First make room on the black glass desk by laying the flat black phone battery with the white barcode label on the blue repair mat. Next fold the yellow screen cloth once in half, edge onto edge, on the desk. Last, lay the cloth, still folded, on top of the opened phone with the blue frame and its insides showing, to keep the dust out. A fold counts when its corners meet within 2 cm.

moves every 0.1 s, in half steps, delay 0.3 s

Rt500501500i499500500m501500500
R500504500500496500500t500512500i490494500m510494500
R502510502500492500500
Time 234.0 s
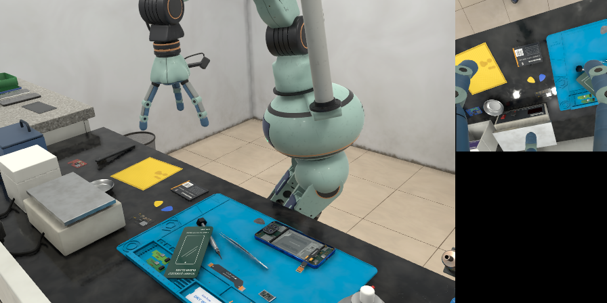C525 R466586493500600500498500400142t500418647i571541647m429541647e508485559

R501518504500484500500t500510499i491495499m509495499
R503526507500476500500t500507499i491495499m509495499
R503532507500470500500t500506500i490495500m510495500
R503536509500466500500t500505500i490494500m510494500
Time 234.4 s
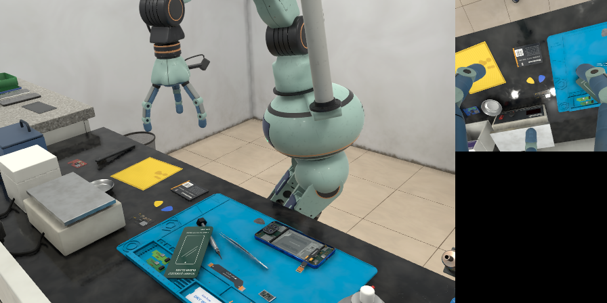C525 R466587493500600500503500400126t500429647i561535647m439535647e508485559

R503536509500466500500t500506500i495497500m505497500
R505536509500466500500t500507500i496497500m504497500
R505536507500466500500t500508500i496498500m504498500
R503536507500466500500t500498500i498499500m502499500
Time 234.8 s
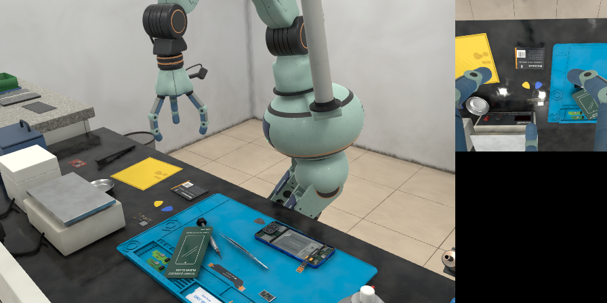C525 R466594495500600500526500403104t500437647i550529647m450529647e507486558

R503540509500466500500t500505500i487492499m513492499
R505544509500466500500t500503500i499499500m501499500
R505556509500470500500t500505500
R503570507500478502500t500502500
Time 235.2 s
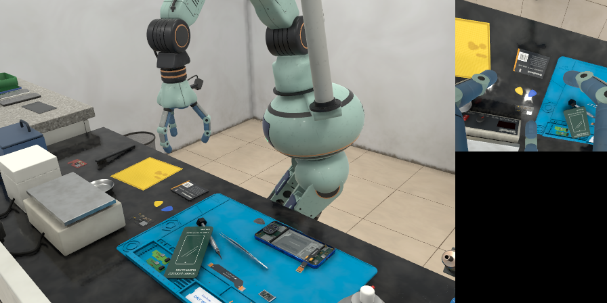C525 R467602497500600500550500413096t500442647i547527647m453527647e505488556

R503566507500488502500
R501552504
R502530502
R500512500
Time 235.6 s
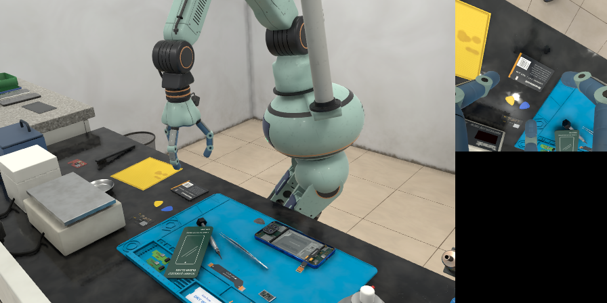C525 R468617499500600501567501425090t500447647i546526647m454526647e501493551

hold
R500500500
hold
R498508500
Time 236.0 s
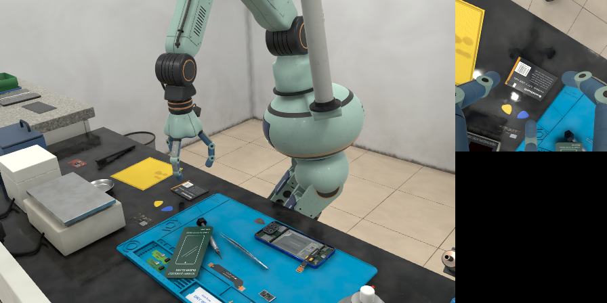C525 R468621499500600500567500426090t500447647i546526647m454526647e499495550

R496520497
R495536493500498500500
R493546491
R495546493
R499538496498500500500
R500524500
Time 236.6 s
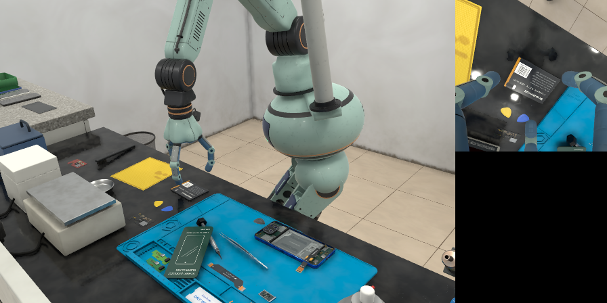C525 R468626498500600500567500426090t500447647i546526647m454526647e498498548

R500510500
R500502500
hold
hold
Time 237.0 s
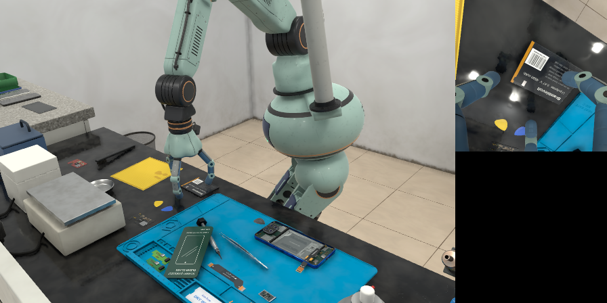C525 R467634497500600500567500426090t500447647i546526647m454526647e495503544

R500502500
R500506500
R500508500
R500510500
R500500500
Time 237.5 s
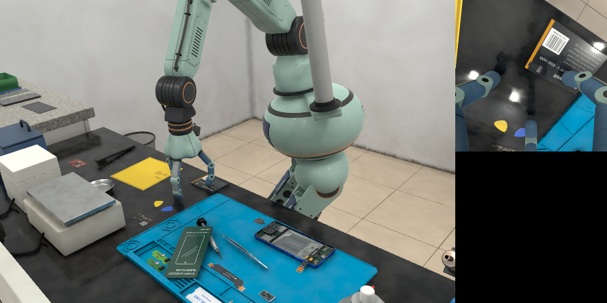C525 R467635497500600500567500426090t500447647i546526647m454526647e495504544

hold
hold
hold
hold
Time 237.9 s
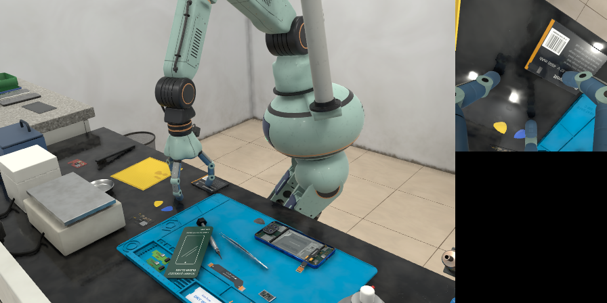C525 R467635497500600500567500426090t500447647i546526646m454526647e495504544

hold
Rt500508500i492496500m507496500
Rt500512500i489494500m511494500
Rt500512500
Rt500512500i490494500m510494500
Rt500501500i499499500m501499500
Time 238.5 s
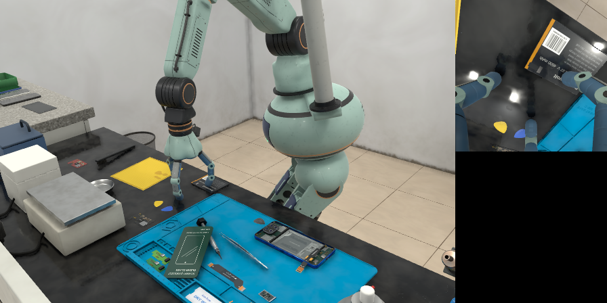C525 R467635497500600500567500426083t500451647i543525646m457525647e495504544

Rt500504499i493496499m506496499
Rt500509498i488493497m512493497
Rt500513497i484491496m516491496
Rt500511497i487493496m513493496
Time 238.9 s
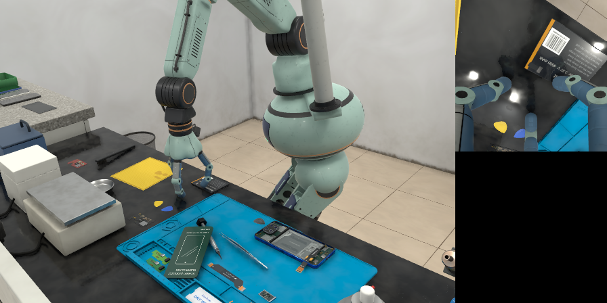C525 R467635497500600500567500426062t500461647i534520646m466519647e495504544

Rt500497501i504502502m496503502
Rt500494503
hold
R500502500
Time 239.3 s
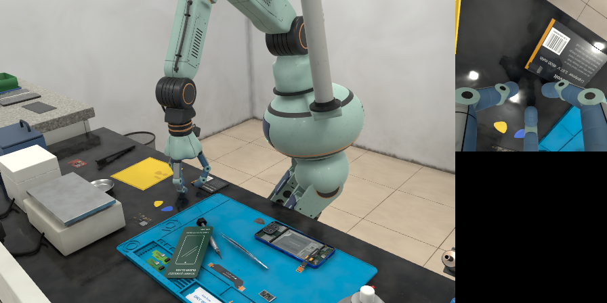C525 R467635497500600500567500426032t500474644i520512643m481511643e495504544

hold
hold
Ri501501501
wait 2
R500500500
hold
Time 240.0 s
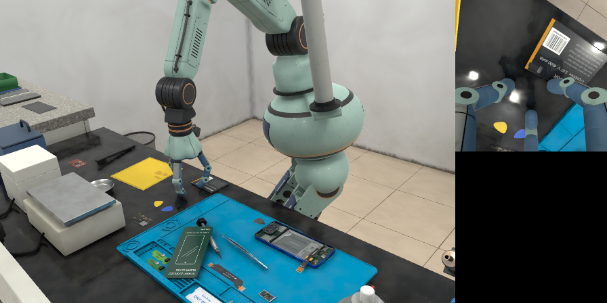C525 R467635497500600500567500426049t500467647i528516646m472516646e495504544

hold
R500486500
R504472503t500494500i507504501m495503500
R519462511t500482500i516509500m484509500
R535456522t500481500i516509500m483510500
R548464532m487507500
R553476535
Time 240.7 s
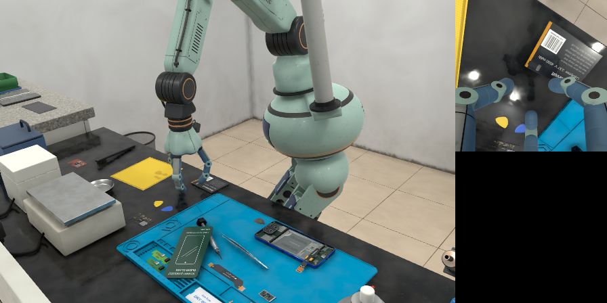C525 R468631498500600500567500426056t500464647i532518647m470518646e496502545

R546486529
R531492519
R515496510
hold
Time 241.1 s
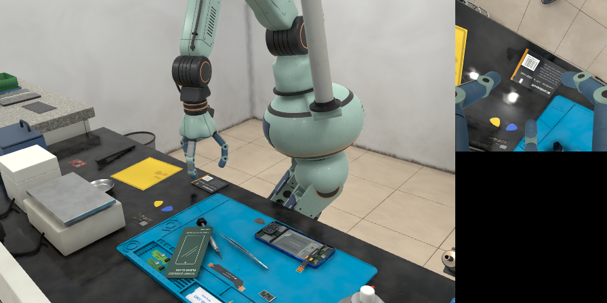C525 R478624504499600499567500426089t500447647i545526647m455526647e502493551

hold
hold
R499510496
R497524493
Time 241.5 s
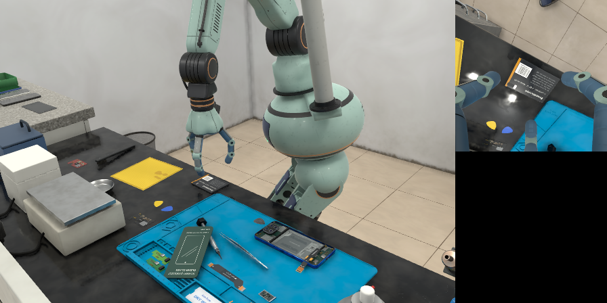C525 R481623506500600500567500426089t500447647i545526647m454526647e504490553

R495536491500498500500
R495540491
R499536496500498500500
R500528498
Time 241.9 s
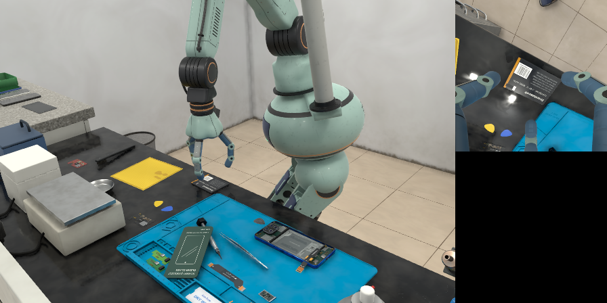C525 R480627505500600500568500426089t500447647i545526647m454526647e503492551

R500516500500500500500
R500506500
hold
hold
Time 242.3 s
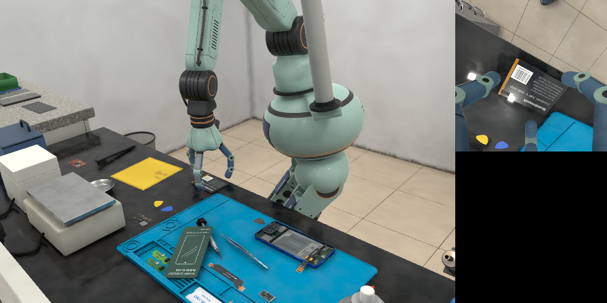C525 R480634504500600500568500427089t500447647i545526647m454526647e500498546

R500502500
R500506500
R500508500
R500508500
R500510500
R500510500
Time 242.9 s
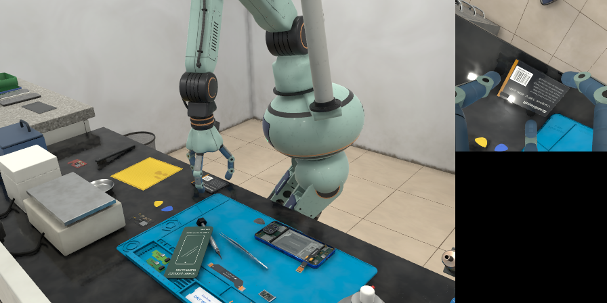C525 R480635504500600500568500427089t500447647i545526647m454526647e499498546

R500500500
hold
hold
hold
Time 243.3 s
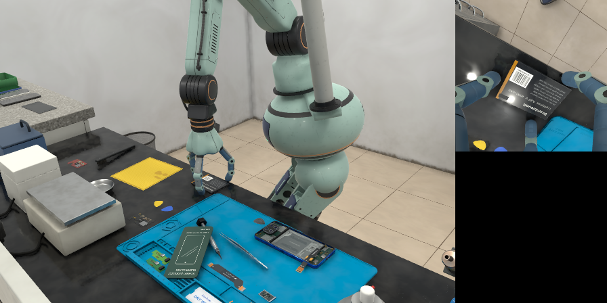C525 R480636504501600500568499427089t500447647i546526647m454526646e499499545

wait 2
Rt500506500i495497500m505497500
Rt500512500i490494500m511494500
Rt500512500i490494500
Rt500512500i490494500m510494500
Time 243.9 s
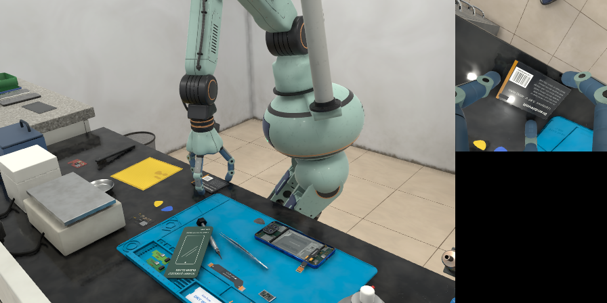C525 R480636504500600500568500427090t500447647i546526647m454526646e499499545

Rt500497500i490494500m509495500
Rt500503499i495498499m504498499
Rt500505498i494497498m505497498
Rt500510498i491496498m508496498
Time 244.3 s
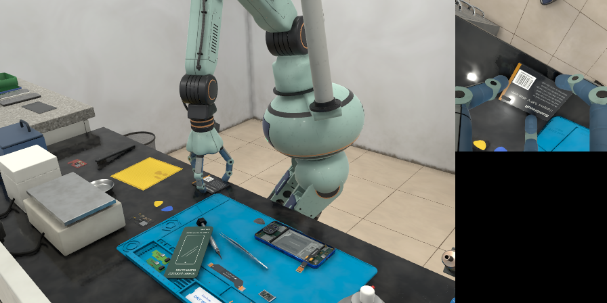C525 R480636504500600500568500427066t500460647i537521647m465520647e499499545

Rt500507499i493497499m507497499
Ri491496499m508496499
Rt500503500i490496498m509496498
Rt500504499i489495497m511495497
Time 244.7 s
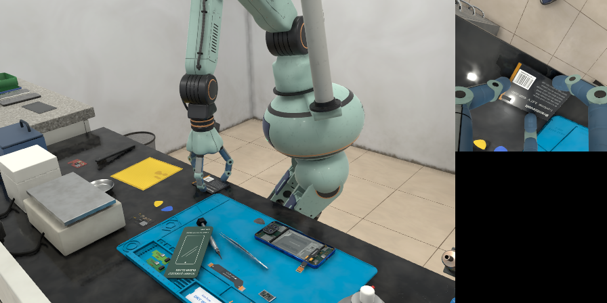C525 R480635504500600500568500427061t500463646i535519646m466519646e499499545

Rt500505499i488494497m512494497
R500498500t500506499i487493497m513494497
R500484500t500507498i485493496m514493496
R500468500
R503458494500506500500
R506458487500514500500
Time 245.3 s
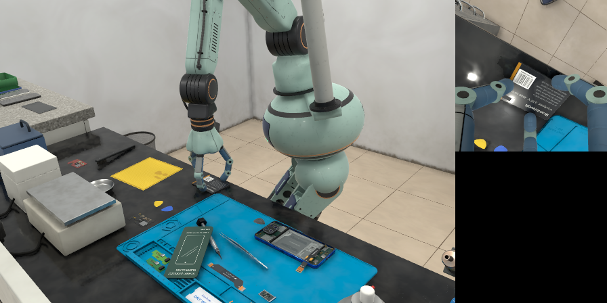C525 R480635504500600500568500427058t500466646i535518647m466518646e499498546

R508466477500522500500
R511480471500528500500
R513490468500534500500
R513496466500536500500
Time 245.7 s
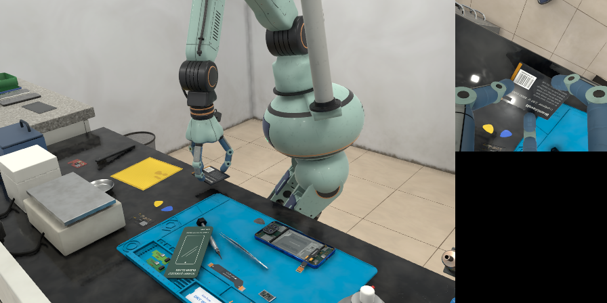C525 R481626502500600500563500422058t500467645i535518646m466517646e503494549

R513500466500536498500
R514502464500536500500
R514502464500534500500
R515500466498536500500
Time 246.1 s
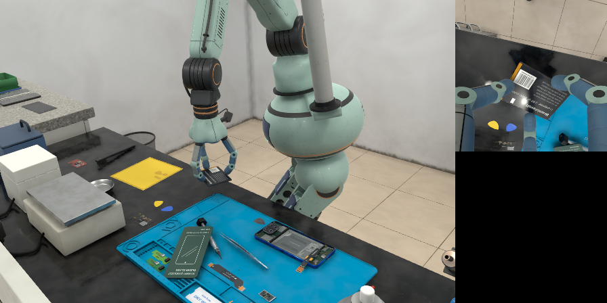C525 R484624494500600500538500407058t500467645i535518646m466517646e505495545

R513500466498536500500
R513500466500536500500
R514500464500536500500
R516500464498536500500
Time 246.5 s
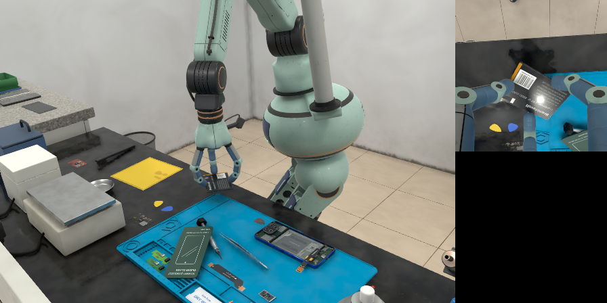C525 R487625488500600500515500401058t500467645i535518646m466517646e507496542

R513500466498534500500
R513500466500534500500
R513502466500536500500
R516500464498536500500
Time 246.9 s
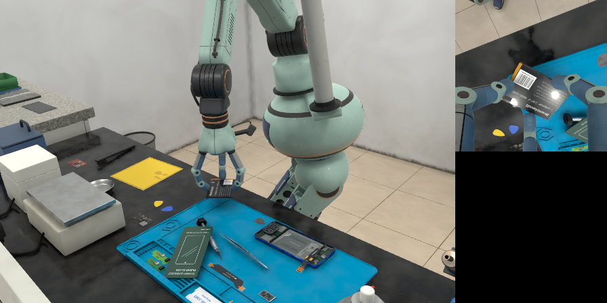C525 R490625479500600500485500401058t500467645i535518646m466517646e509500537

R516500464498536500500
R513500466500536500500
R513502466500534500500
R513508468500532500500
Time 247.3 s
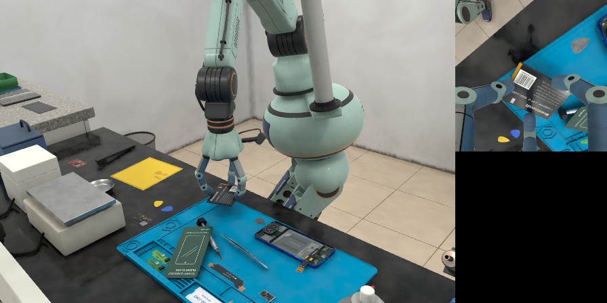C525 R494625471500600500458500409058t500467645i535518646m466517646e511503533

R510520473500526500500
R507532481498518500500
R504538490498510500500
R500536498
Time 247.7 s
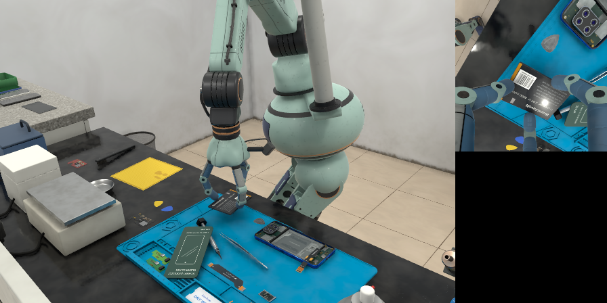C525 R496626465500600500439500421058t500467645i535518646m466517646e512506529

R500522500
R500508502
hold
hold
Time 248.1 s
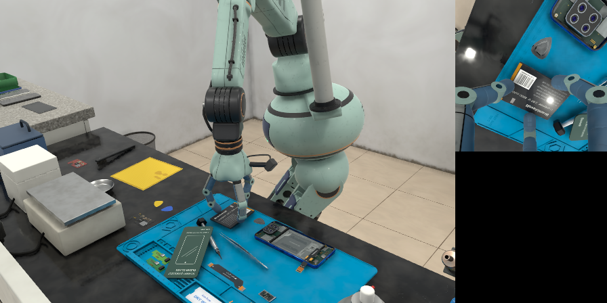C525 R497634463500600500434500425058t500467645i535518646m466517646e512512525

hold
R500504498
R500506498
R500508500
R500500500
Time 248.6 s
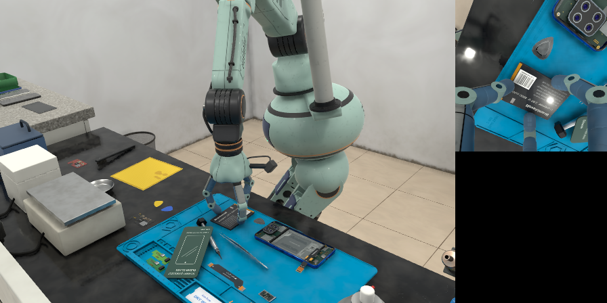C525 R497634463500600500434500425058t500467645i535518646m466517646e511512525

hold
hold
hold
hold
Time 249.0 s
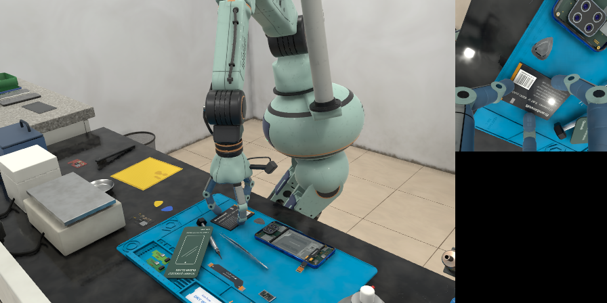C525 R497635463500600499434499425058t500467645i535518646m466517646e511512525

hold
Rt500504499i487495497m513496497
Rt500497500i495500499m505500499
Rt500488501i503505500m496506500
Rt500486501i507506500m492508500
Rt500489501i508507500m491508500
Ri505503500m494504500
Rm498501500
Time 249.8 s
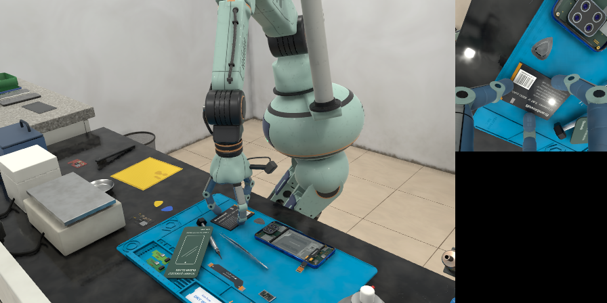C525 R497635463500600500434500425061t500463646i535518646m466517646e511512525

hold
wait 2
R500480500
R498458502500502500500
R486442512501508494500
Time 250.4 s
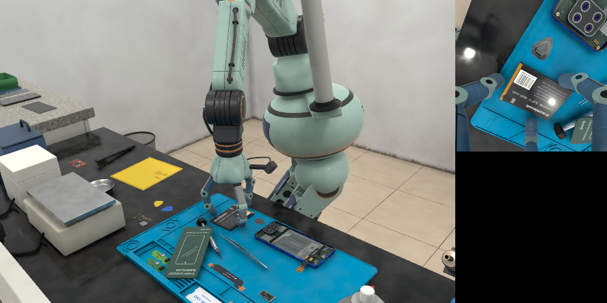C525 R497635463500600500434500425080t500452647i542524646m458524646e511512525

R472438524502516488500t500506500i495497500m505497500
R456456534502526484500t500512500i490494500m510494500
R449482541503530480500t500512500i490494500m510494500
R445496544501532478500t500512500i490494500m510494500
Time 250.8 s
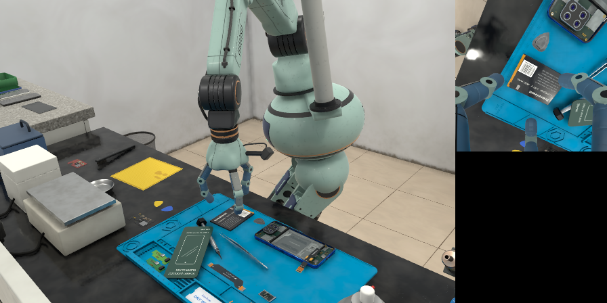C525 R495625465503600500431502427080t500452647i542524646m458524646e511507528

R445502544501532478500t500512500i490494500m510494500
R445502544503532478500t500512500i490494500m510494500
R445502544503530480500t500505500i491495500m509495500
R445502544501532480500t500504500i496498500m504498500
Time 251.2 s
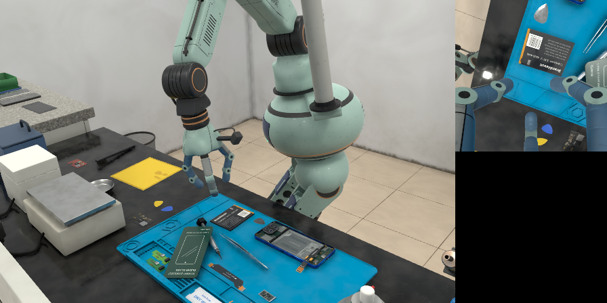C525 R484621474517598499418514445053t500467647i530517646m469518646e503505535

R445502544501532480500t500501500i499500500m501500500
R444502546501532478500t500505498i496498498m504498498
R444502546501532478500t500501500i499500500m501500500
R447502544501530480500t500504498i495497498m505497498
